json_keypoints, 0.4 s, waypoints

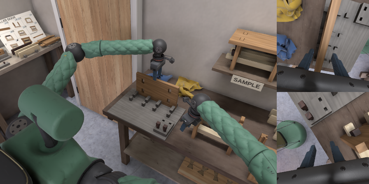R 596 -315 146, 4 23 -97, 95 -31 -4, 40. L 827 -10 217, 0 0 -100, -100 -1 0, 50. Base. Camera -152 -512 989, 64 42 -64, 55 -84 0
{"right": {"points": [591.2, -342.7, 262.3, 567.6, -305.3, 146.9, 624.3, -324.0, 144.7]}, "left": {"points": [827.5, -10.1, 336.9, 792.5, -10.1, 217.0, 862.3, -9.6, 216.9]}, "base": [0.0, 0.0, 0.000]}

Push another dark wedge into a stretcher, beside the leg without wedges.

{"right": {"points": [595.9, -241.2, 216.2, 566.7, -206.1, 101.2, 626.5, -206.1, 101.6]}, "left": {"points": [827.4, -9.0, 336.5, 792.4, -9.1, 216.5, 862.1, -8.6, 216.4]}, "base": [0.0, -0.1, 0.000]}
